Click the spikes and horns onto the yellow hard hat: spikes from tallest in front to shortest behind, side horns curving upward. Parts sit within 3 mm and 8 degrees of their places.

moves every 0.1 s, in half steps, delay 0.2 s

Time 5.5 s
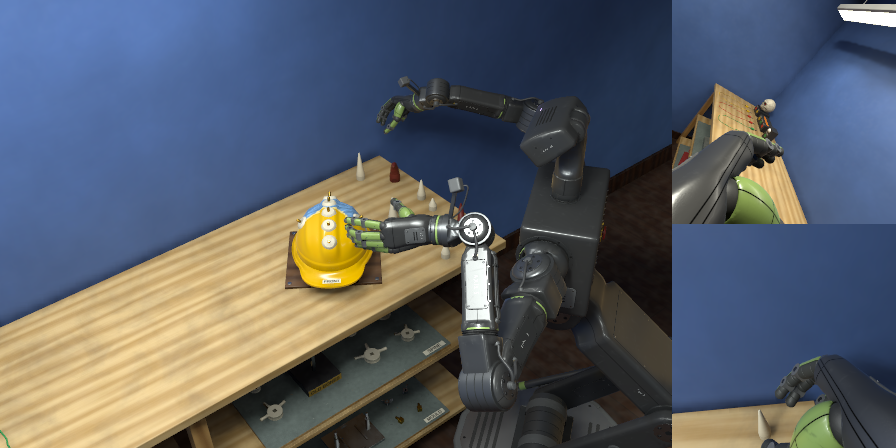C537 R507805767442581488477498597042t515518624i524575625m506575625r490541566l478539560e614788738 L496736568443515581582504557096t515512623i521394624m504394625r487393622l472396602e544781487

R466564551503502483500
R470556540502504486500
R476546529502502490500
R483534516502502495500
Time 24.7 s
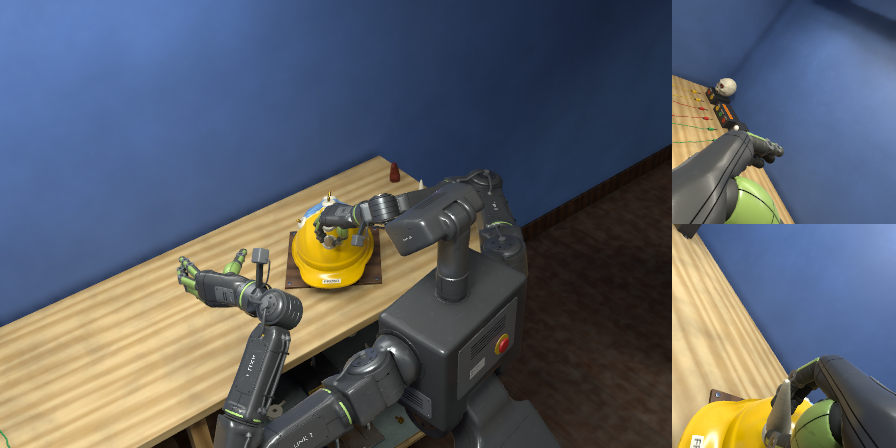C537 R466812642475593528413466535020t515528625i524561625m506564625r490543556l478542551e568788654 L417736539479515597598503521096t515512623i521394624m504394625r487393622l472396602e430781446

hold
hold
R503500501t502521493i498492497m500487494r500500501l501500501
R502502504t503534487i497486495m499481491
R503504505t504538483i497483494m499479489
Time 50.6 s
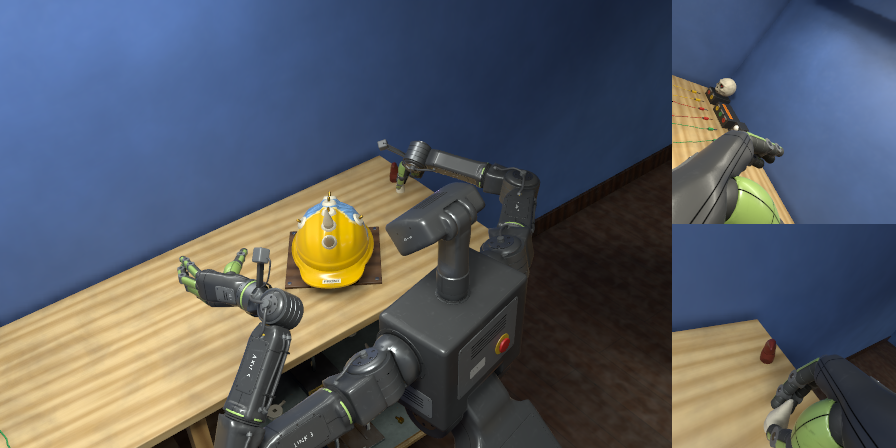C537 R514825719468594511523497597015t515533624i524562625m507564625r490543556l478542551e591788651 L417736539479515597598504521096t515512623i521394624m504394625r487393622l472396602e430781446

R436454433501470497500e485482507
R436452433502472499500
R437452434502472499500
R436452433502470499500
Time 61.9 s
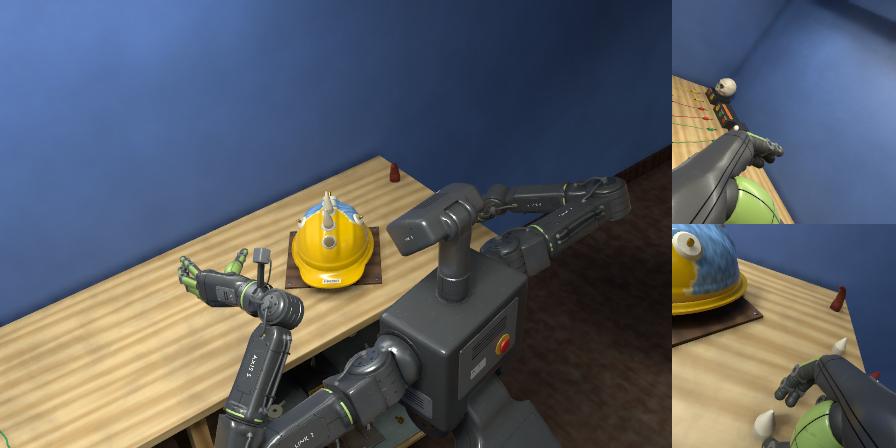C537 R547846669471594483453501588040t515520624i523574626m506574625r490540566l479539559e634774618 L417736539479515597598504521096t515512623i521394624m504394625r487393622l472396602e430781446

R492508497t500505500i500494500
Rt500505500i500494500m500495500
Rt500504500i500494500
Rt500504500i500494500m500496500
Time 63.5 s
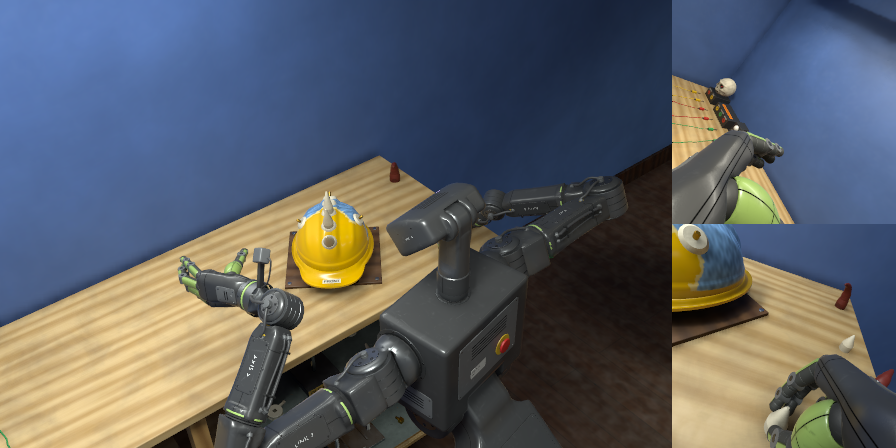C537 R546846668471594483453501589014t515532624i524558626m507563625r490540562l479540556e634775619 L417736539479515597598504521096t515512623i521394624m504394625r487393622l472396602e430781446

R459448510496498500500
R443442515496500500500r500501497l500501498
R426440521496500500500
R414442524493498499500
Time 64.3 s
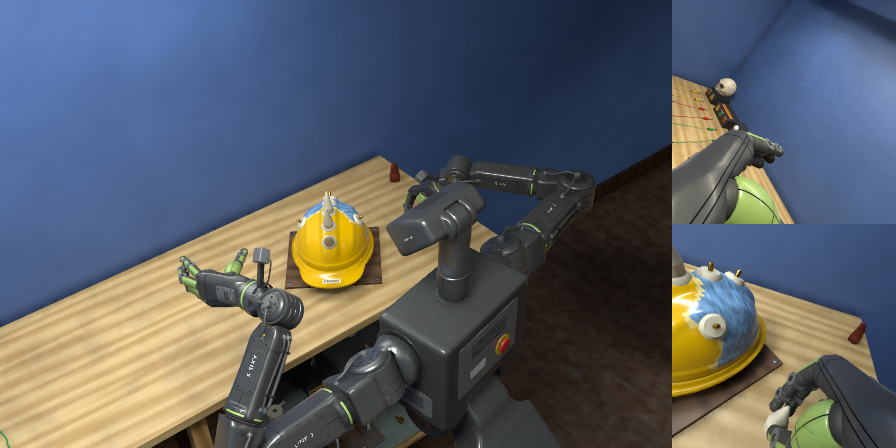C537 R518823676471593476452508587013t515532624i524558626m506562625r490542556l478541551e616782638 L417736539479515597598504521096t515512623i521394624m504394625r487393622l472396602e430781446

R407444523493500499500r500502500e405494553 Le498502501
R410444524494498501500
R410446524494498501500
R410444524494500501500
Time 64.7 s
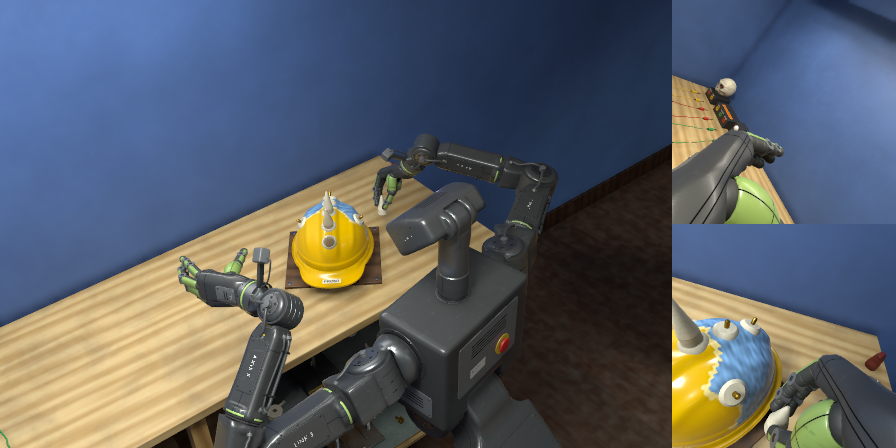C537 R498811681472591470451513586013t515532624i524558626m506562625r490543556l478542551e595782650 L417736539479515597598504521096t515512623i521394624m504394625r487393622l472396602e430781446

R410442524494500501500
R413446522496498500500
R422460518496500500500
R433474513496500500500
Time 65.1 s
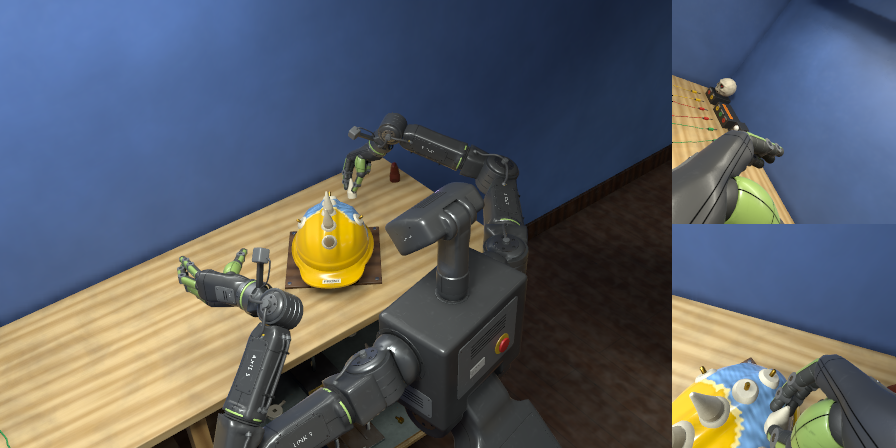C537 R478799686473590465450518585013t515532624i524558626m506562625r490543556l478542551e571777654 L417736539479515597598503521096t515512623i521394624m504394625r487393622l472396602e430781446

R452490507
R470504503
R487512500
R498514496
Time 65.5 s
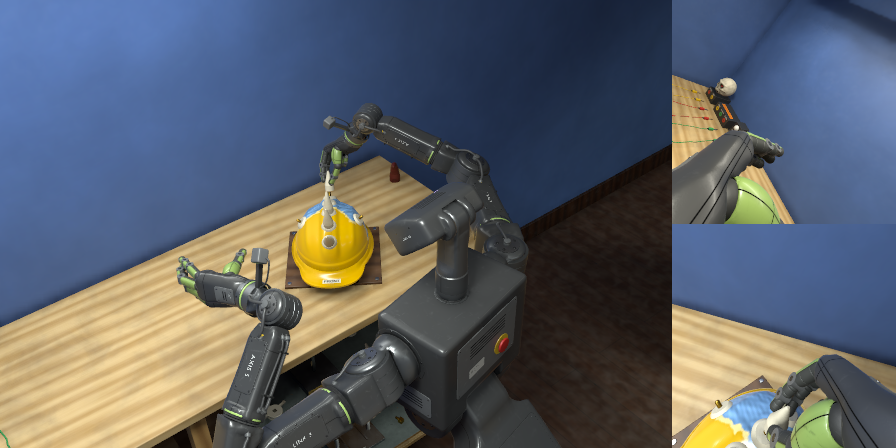C537 R466796688474589463450520584013t515532624i524558626m506562625r490543556l478542551e557774653 L416736539479515597598503521096t515512623i521394624m504394625r487393622l472396602e430781446

R503508497
R504502498498500501500
hold
hold
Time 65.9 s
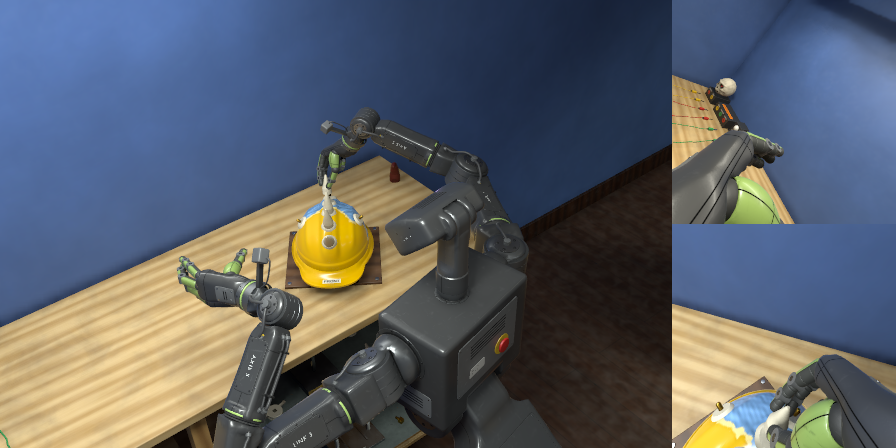C537 R465799687473589463450520584013t515532624i524558626m506562625r490543556l478542551e557775654 L417736539479515597598504521096t515512623i521394624m504394625r487393622l472396602e430781446

hold
Rt500510498i499493498m500495498
hold
R506496499
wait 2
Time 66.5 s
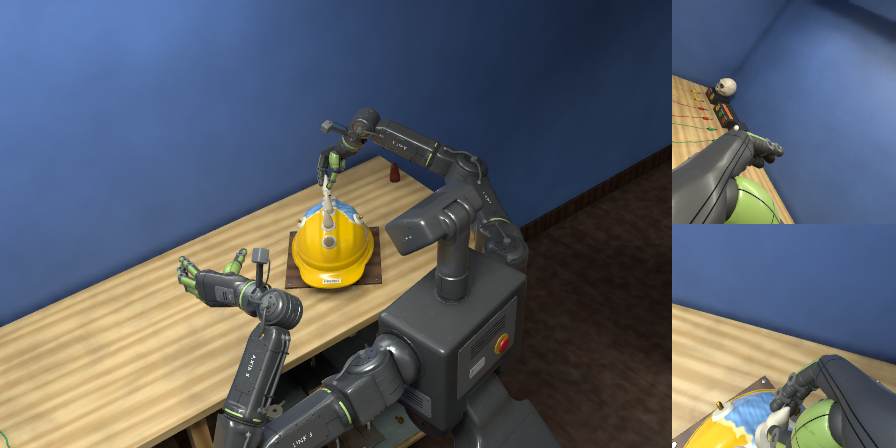C537 R465799687473589463450520584013t514532624i524558626m506562625r490543556l478542551e558776654 L417736539479515597598503521096t515512623i521394624m504394625r487393622l472396602e430781446

hold
R501500497
R501502497
R503506497
R503510497
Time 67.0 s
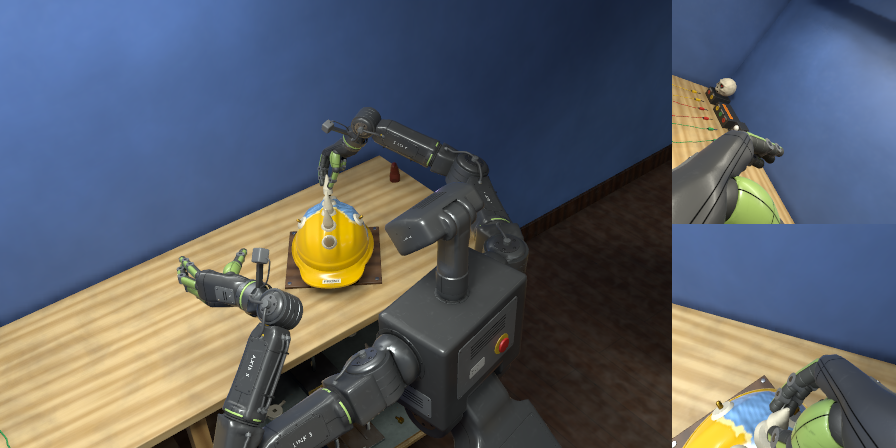C537 R466799687473589463450520584013t514532624i524557626m506562625r490543556l478542551e558776654 L417736539479515597598503521096t515512623i521394624m504394625r487393622l472396602e430781446

R502510495
R502510495t502510497
R503508497
R501506497
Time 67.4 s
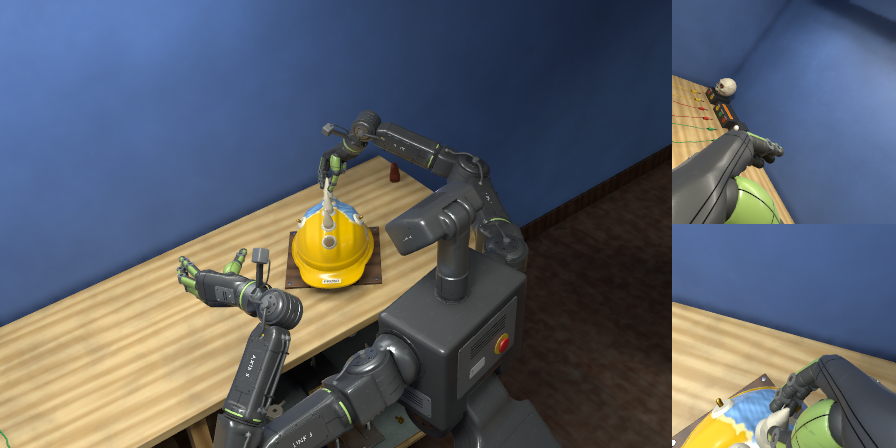C537 R466801686473589463450520584013t514532624i524557626m506562625r490543556l478542551e559777654 L417736539479515597598503521096t515512623i521394624m504394625r487393622l472396602e430781446

hold
hold
hold
R502498499t503520493i498490496m500490496r500499501l500500501
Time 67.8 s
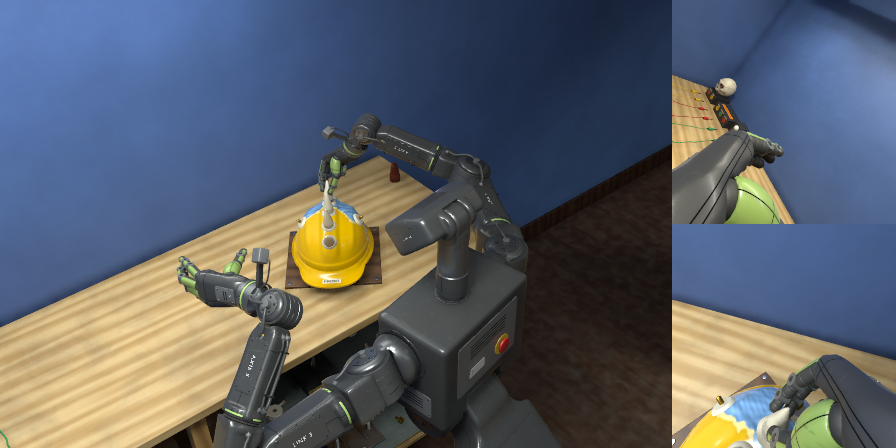C537 R466803686473589463450520584013t515532624i524557626m506562625r490543556l478542551e559778654 L417736539479515597598503521096t515512623i521394624m504394625r487393622l472396602e430781446

R504500498t505532486i497483493m500485492
R503504497t505536482i496481491m500482490
R503506497t505536482i495481491m499481490r500500499
R500508496m498480490l500500499
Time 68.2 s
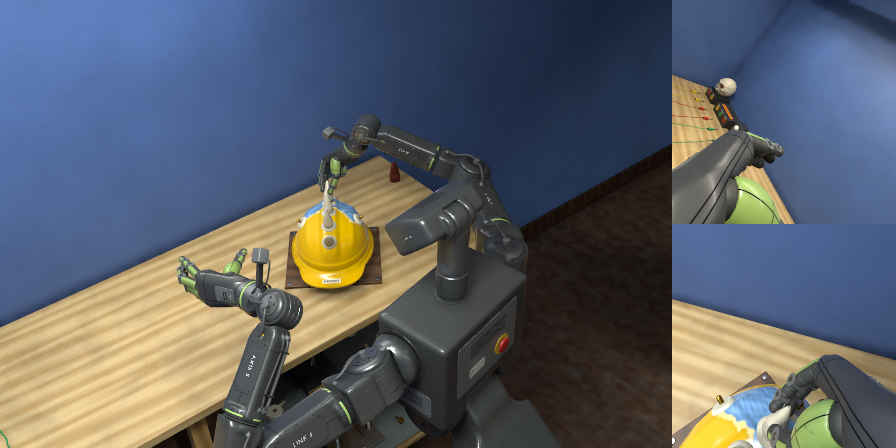C537 R466803686473589463450520584010t515534624i525555625m507563625r490542557l478542552e559778654 L417736539479515597598503521096t515512623i521394624m504394625r487393622l472396602e430781446

R502514495t507535483r500501499
R505524496i502482492
R506530493499500498500
R505536491
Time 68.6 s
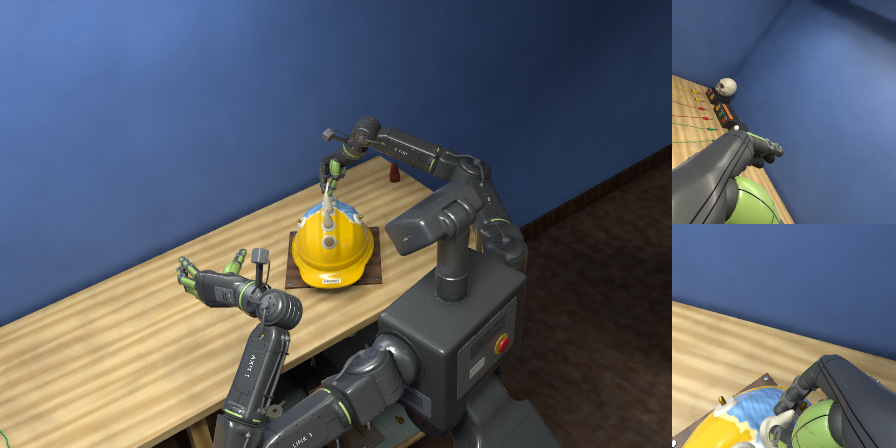C537 R465804685472589463450519584011t513533624i519556625m507561624r490543556l478542551e560779654 L417736539479515597598503521096t515512623i521394624m504394625r487393622l472396602e430781446

R505542491t505537482m498482493
R503546492
R503550492
R501550493
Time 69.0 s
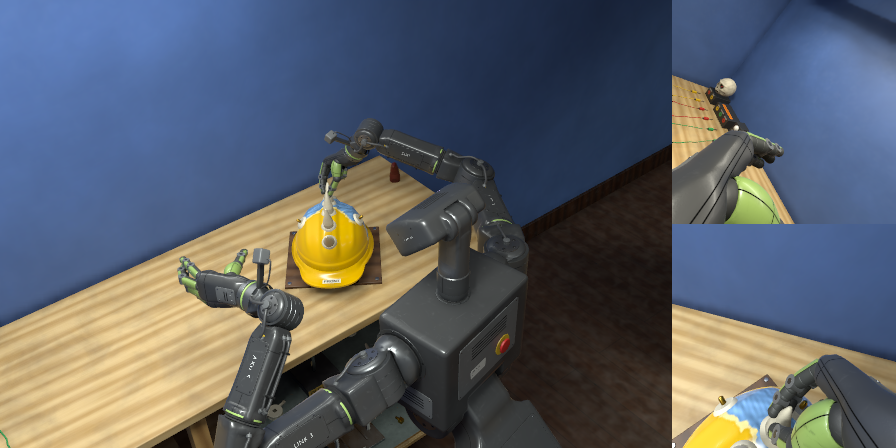C537 R466804685470589465449516585007t515535624i524551623m507564624r490543556l478542551e561779654 L417736539479515597598504521096t515512623i521394624m504394625r487393622l472396602e430781447

hold
hold
R502524499
R503502505
R503494507
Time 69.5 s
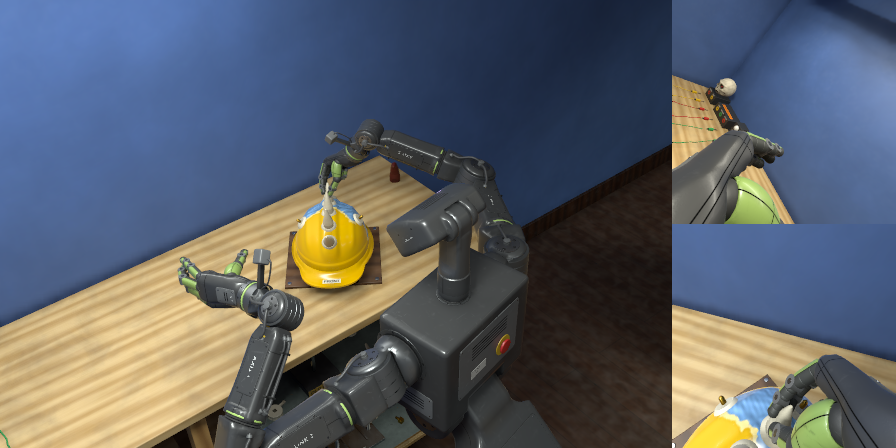C537 R466804685470589465449516585007t515536623i525551623m507564625r490543556l478542551e561779654 L417736539479515597598504521096t515512623i521394624m504394625r487393622l472396602e430781446

R503490507
Rt506535482i496490495m498480491
hold
Rt506537481i497490496m499478490
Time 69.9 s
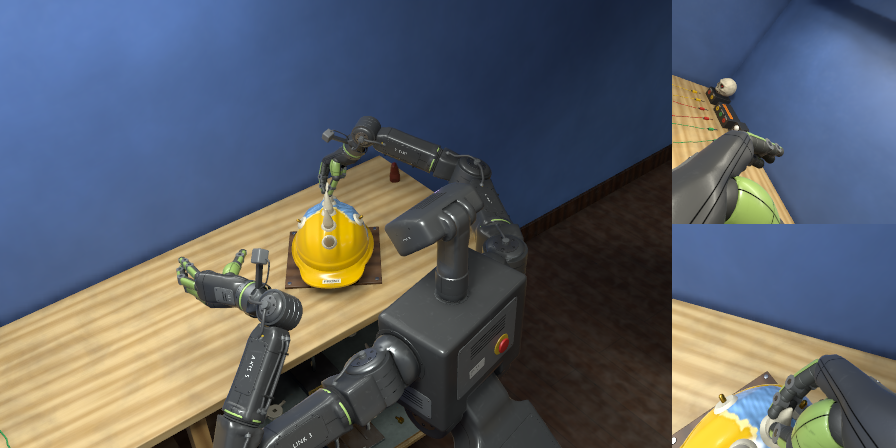C537 R465803685473589463449520584006t514535624i524548622m507563626r490543556l478542551e559778654 L416736539479515597598503521096t515512623i521394624m504394625r487393622l472396602e430781446

hold
Rt505528488i498492497m499483493
Rt500510497i498498499m494493498
Rt499499500i499504500m495501500
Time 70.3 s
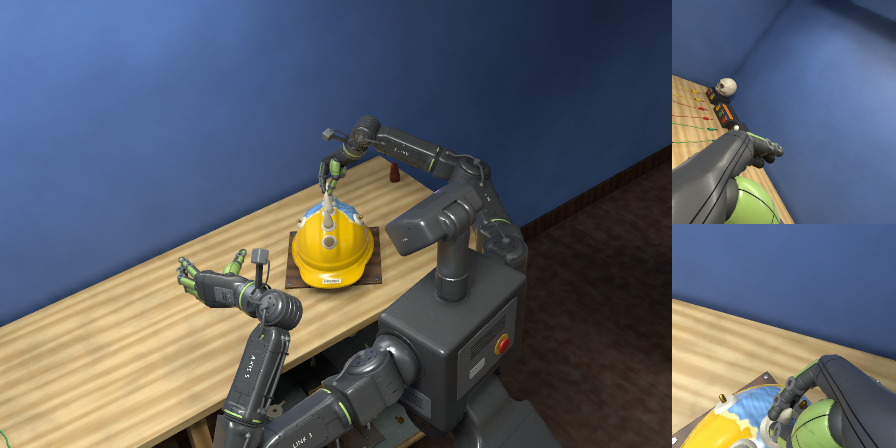C537 R465803685473589463449520584003t515536624i523545622m512563625r490543556l478542551e559778654 L417736539479515597598503521096t515512623i521394624m504394625r487393622l472396602e430781446

Rt500497500i501506501m498503500
Rt500495500i501508501m499506500
Rt501484499i502524502m499516499r500498503l501499504
R506498504t501485500i501528502m500510500r500499503l500499503
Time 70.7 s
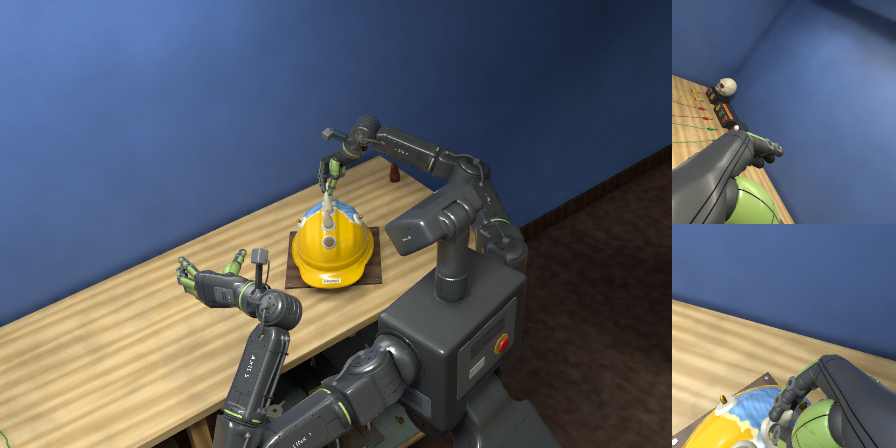C537 R465803685473589463449520584009t514533624i523549622m506565626r490543556l478542551e559778654 L416736539479515597598503521096t515512623i521394624m504394625r487393622l472396602e430781446

Rt501490500i499525501m500504500r500498507l501498506
Ri499508501r500500504l500499503
Ri500498501r500500504l500500503
Rr500500502l500500502
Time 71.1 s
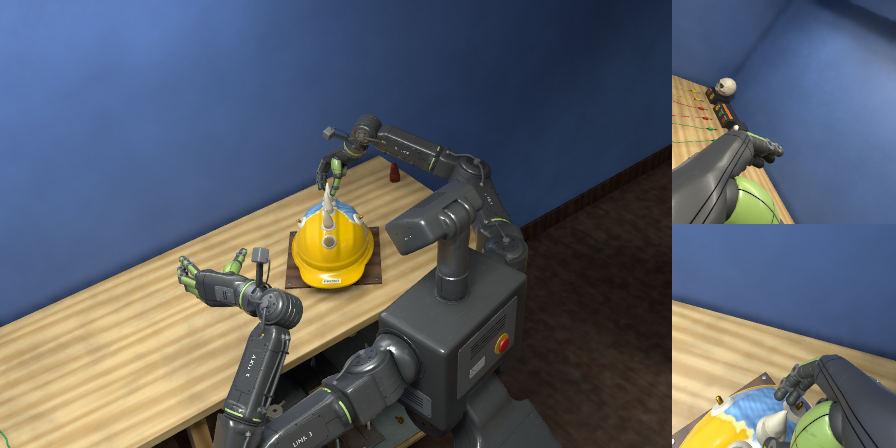C537 R466803686473589463450520584043t515519624i523578625m506576626r490541561l478540556e560778654 L417736540479515597598503521096t515512623i521394624m504394625r487393622l472396602e430781447

Rr500500502
R503496501
R506492504r500499501l501500501
R512486508r500499501
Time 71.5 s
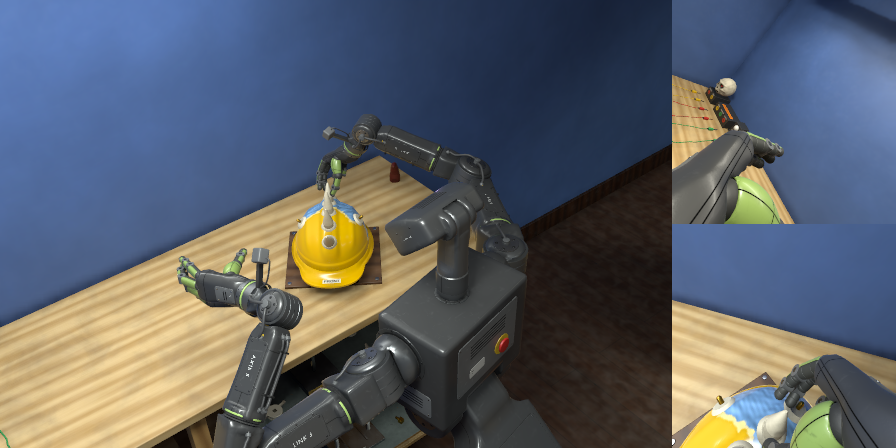C537 R466803686473589463450520584040t515519624i524574626m506574626r490541564l478539558e559778654 L417736539479515597598503521096t515512623i521394624m504394625r487393622l472396602e430781446

R525478515500502500500l501500501
R536476521500504500500r500500501
R550484528502510499500r500500501
R564494530504516498500
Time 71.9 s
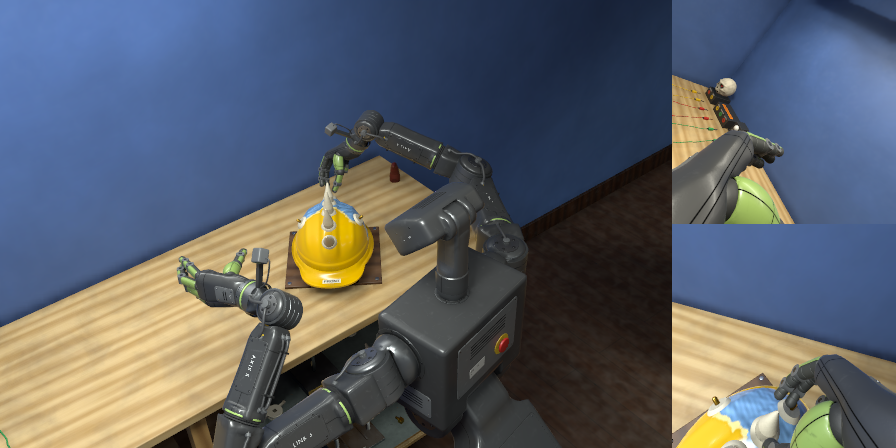C537 R469799689473589463451520585040t515519624i524574626m506574626r490540565l479539559e562776654 L417736539479515597598503521096t515512623i521394624m504394625r487393622l472396602e430781446

R578510530505522497500
R587526530505528497500i500499500m500499500
R593536530505534497500t501505500i500497499m500497499r500500499
R597542528506536495500t500500501i500499500m500499500r500499500
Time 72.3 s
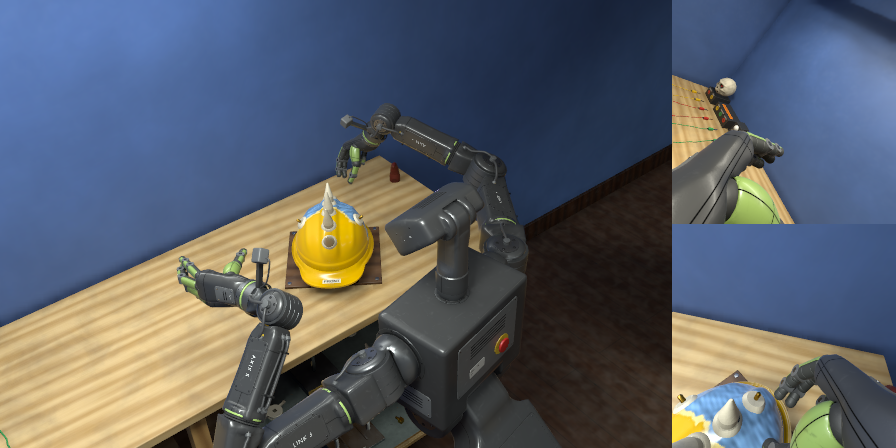C537 R484800696469590470463518591040t515519624i524574626m506574626r490540566l479539559e576778654 L417736539479515597598503521096t515512623i521394624m504394625r487393622l472396602e430781446

R596544526506536495500t500501501
R596544526507538497500t500499500i500501500r500500501
R595544529507538497500
R594544527506536495500
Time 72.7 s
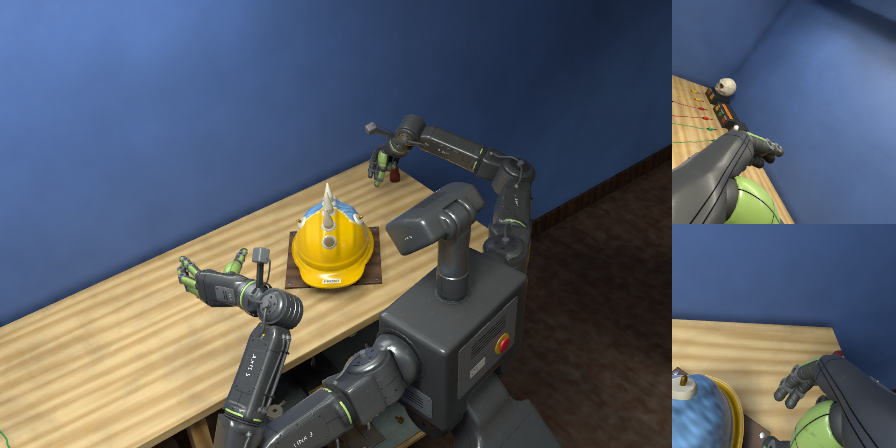C537 R505810703465592484490513599038t515520625i524573626m506573626r490540566l479539559e593781650 L417736539479515597598504521096t515512623i521394624m504394625r487393622l472396602e430781446

R594544527506536495500
R594544527507536497500
R592544528507536497500
R592544528506536495500
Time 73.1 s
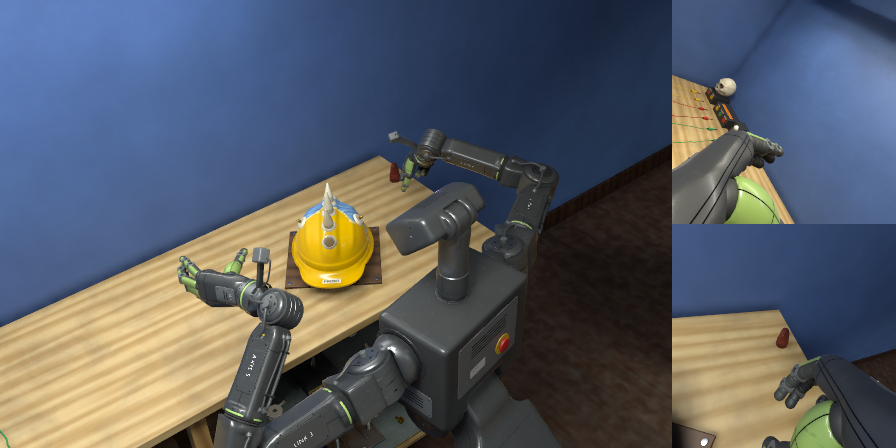C537 R526820710465594499519508598038t515521624i524573625m506573626r490540567l479539559e605783645 L417736539479515597598504521096t515512623i521394624m504394625r487393622l472396602e430781446

R582546526506534495500
R569548525505530497500
R549544521504522498500
R534538515503516497500
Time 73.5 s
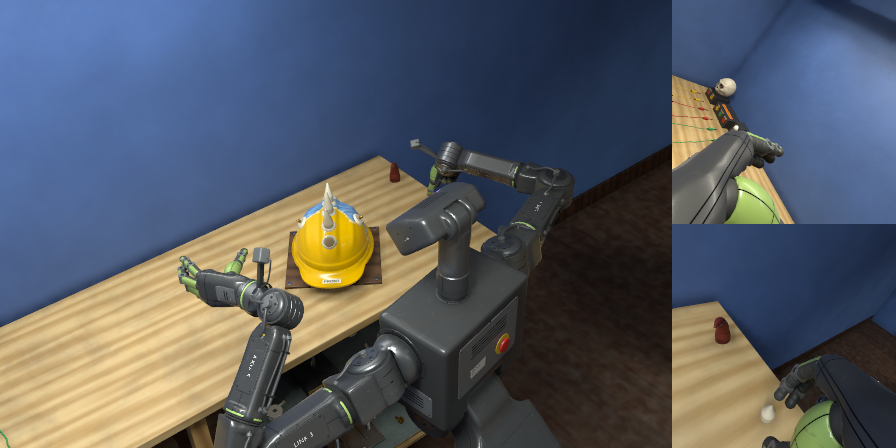C537 R543829716469594511541503591038t515521624i524573625m506573626r490540567l479539559e610783642 L417736539479515597598504521096t515512623i521394624m504394625r487393622l472396602e430781446

R515528509
R503520505502504499500
R498510501
R497502499
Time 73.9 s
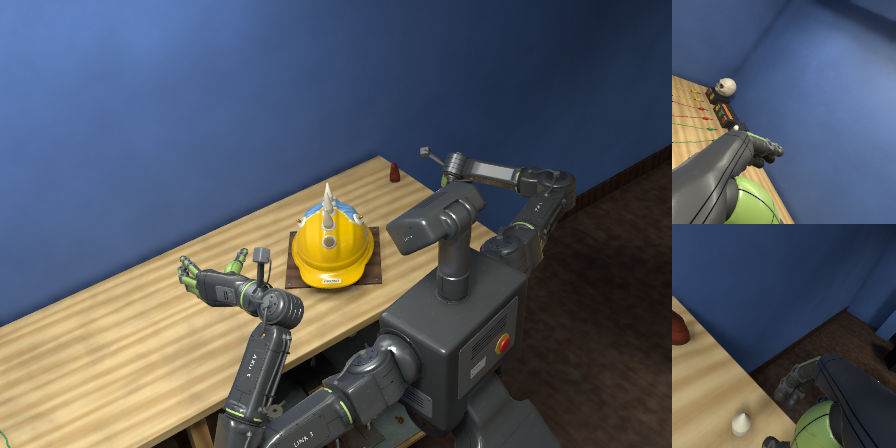C537 R551839720472594517553500585038t515521624i524573625m506573626r490540567l479539559e611785642 L417736539479515597598504521096t515512623i521394624m504394625r487393622l472396602e430781446

hold
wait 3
R497498499
hold
hold
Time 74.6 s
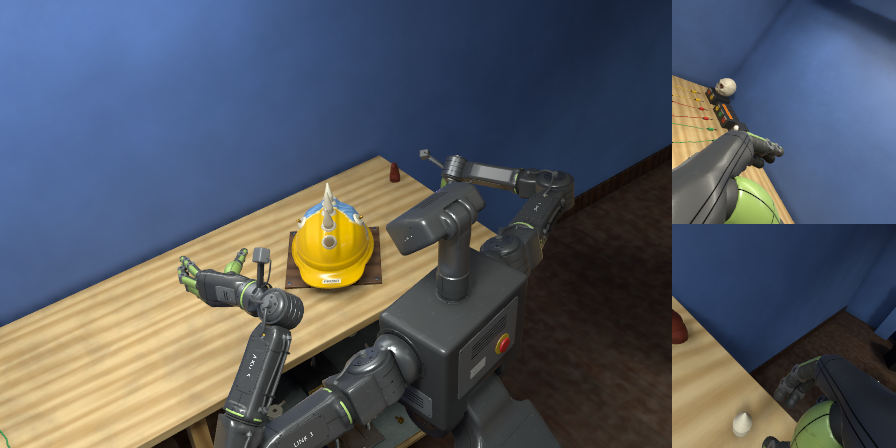C537 R551840721472594518553500585038t515521624i524573625m506573626r490540567l479539559e610785642 L417736539479515597598504521096t515512623i521394624m504394625r487393622l472396602e430781446

hold
R495502503
R489510505
R484520508
R479526512e478504515
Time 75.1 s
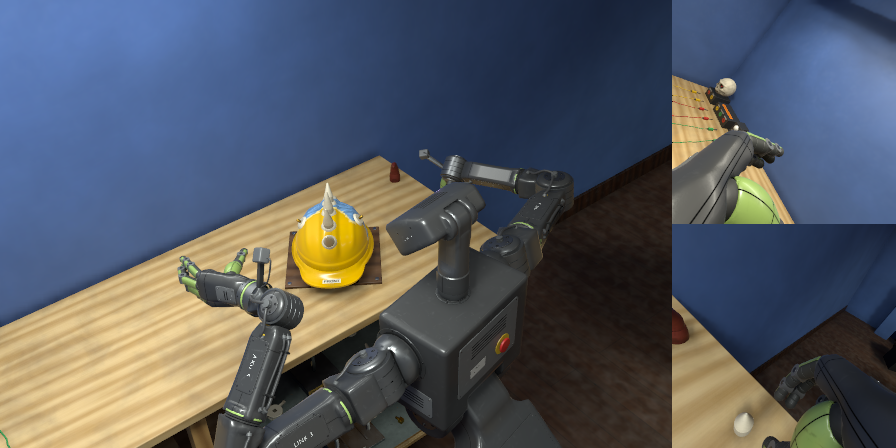C537 R550840721472594518553500585038t515521624i524573625m506573626r490540567l479539559e610785642 L417736539479515597598504521096t515512623i521394624m504394625r487393622l472396602e430781446

R477528513
R477526513
R480524509
R484518508t500505500i500496500m500494499
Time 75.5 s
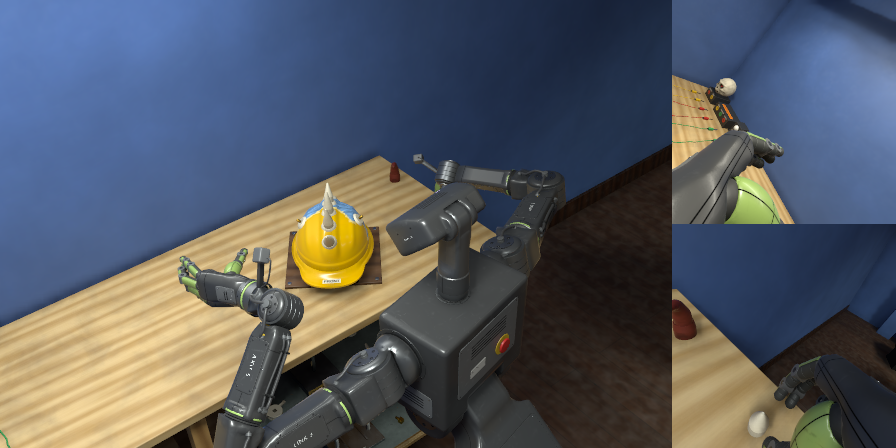C537 R546845723472594518553500585038t515521624i524573625m506573626r490540567l479539559e605786645 L417736539479515597598504521096t515512623i521394624m504394625r487393622l472396602e429781447

R491512504
R496506502500500500500i500496500
Rt500504500i500496500m500496500
Rt500503500i500496500m500496500
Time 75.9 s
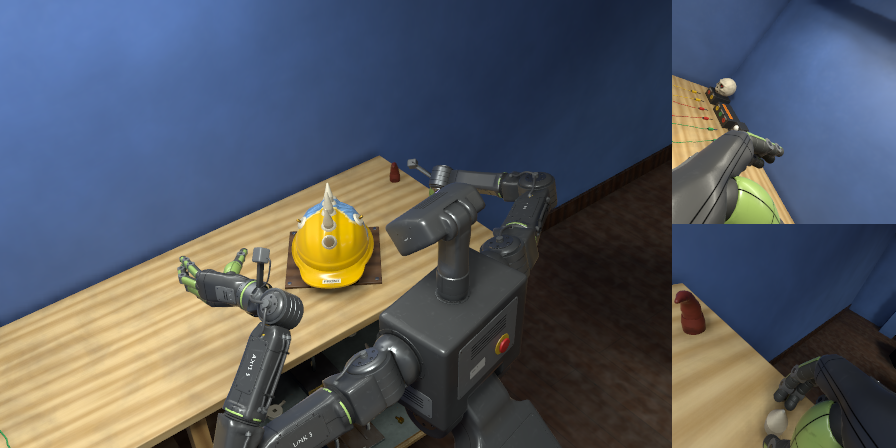C537 R543850725472594518553500585029t515525624i524570625m506568625r490540567l479539559e601788647 L417736539479515597598504521096t515512623i521394624m504394625r487393622l472396602e429781447

R500498500t500503500i500496500
Rt500504500i500496500m501496500
Rt500504500i500496500m501496500
R499498498t500499500i500496500m500501500
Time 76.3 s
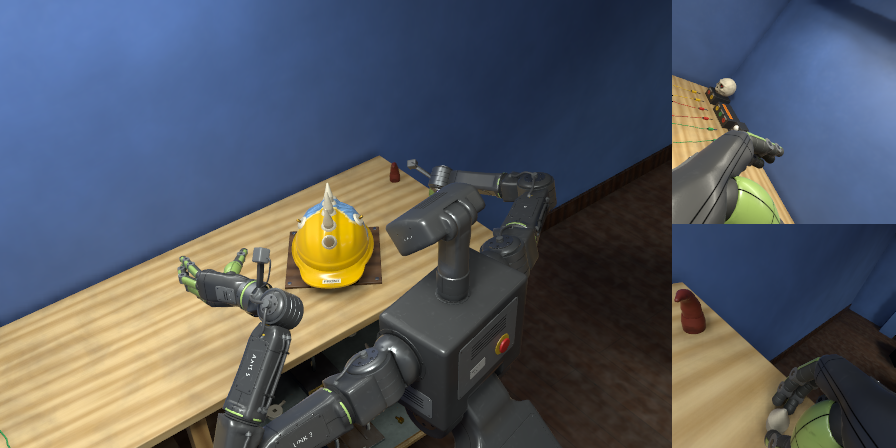C537 R543851726472594518553500585022t515527624i524565625m506564625r490540567l479539559e601788647 L417736539479515597598504521096t515512623i521394624m504394625r487393622l472396602e429781447

Ri500496500
Ri500495500
Rt500504500i499500500m500498500
Rt501509498i499499499m500496499r500500498l500500499
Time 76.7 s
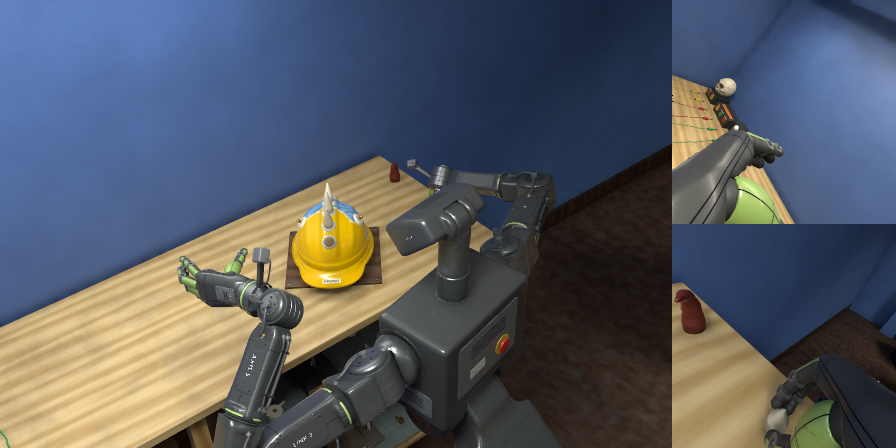C537 R542851725472594518553500585021t515527624i524561625m506565625r490540567l479539559e601788647 L417736539479515597598504521096t515512623i521394624m504394625r487393622l472396602e429781447

Ri499500499r500500497l500500497
R500490500t501506498i500497499
R500480500t500506499i500496499m500496499r500500497
R500466500t500507499i499495499r500500497l500500498
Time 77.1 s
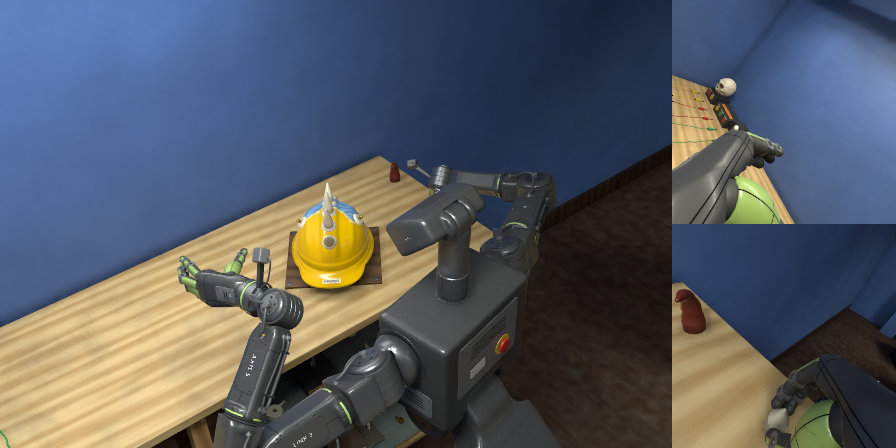C537 R542850725472594518553500585019t515529624i524562625m506564625r490540564l479539558e601788647 L417736539479515597598504521096t515512623i521394624m504394625r487393622l472396602e429781447

R503452501l501501498
R502432504t501508498r500500497l501501498
R503420507r500500497l500501498
R502412510
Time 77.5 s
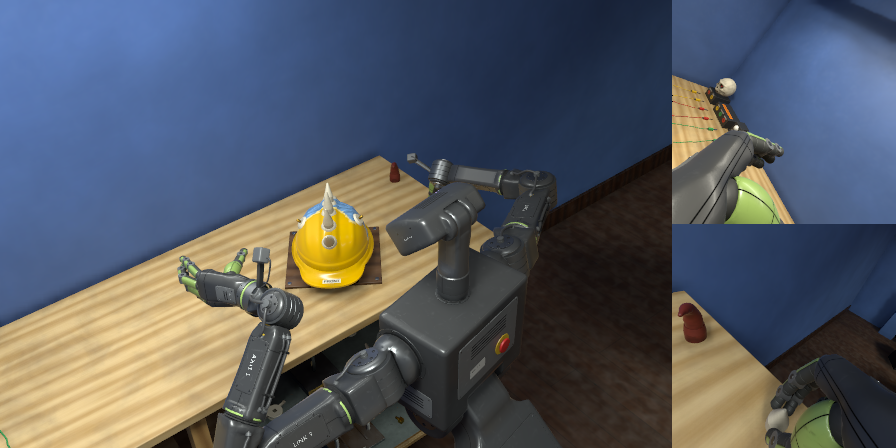C537 R543842726472594518553500585018t515529624i524561625m506563625r491540561l479540555e602786647 L417736539479515597598504521096t515512623i521394624m504394625r487393622l472396602e429781447

R503410512499502503500m500496498r499501498l500500498
R503418512
R502430510
R501448506r500501499l500501499
